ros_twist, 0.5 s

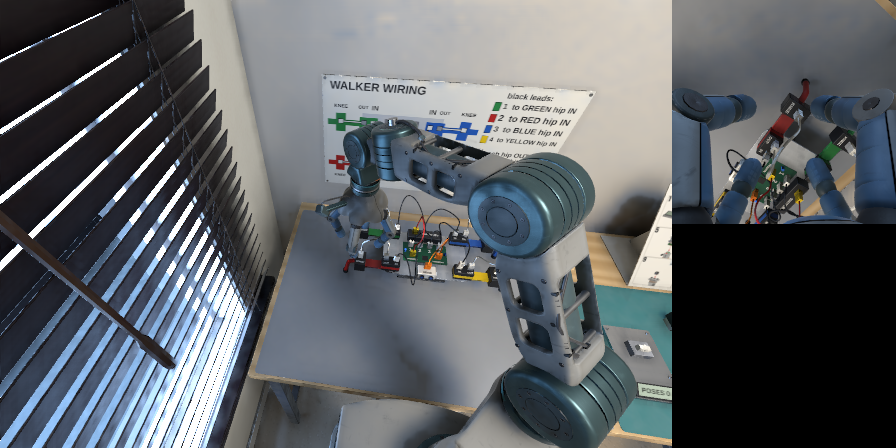R 502 214 215, 0 0 -100, 99 -14 0, 73, tips 0 -47 158, 46 0 158, 0 45 158, -45 0 158. Base. Camera 17 178 805, 65 13 -75, 19 -98 0

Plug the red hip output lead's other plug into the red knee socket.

twist: {linear: {x: -0.223, y: -0.013, z: 0.045}, angular: {x: 0.00, y: 0.01, z: 0.24}}
gripper: {position: 0.090}
thumb: {thumb_x: 0.000, thumb_y: 0.000, thumb_z: 0.000}
index: {index_x: 0.000, index_y: 0.000, index_z: 0.000}
middle: {middle_x: 0.000, middle_y: 0.000, middle_z: 0.000}
ring: {ring_x: 0.000, ring_y: 0.000, ring_z: 0.000}
cmd_vel: {linear: {x: 0.000, y: 0.000}, angular: {z: 0.000}}
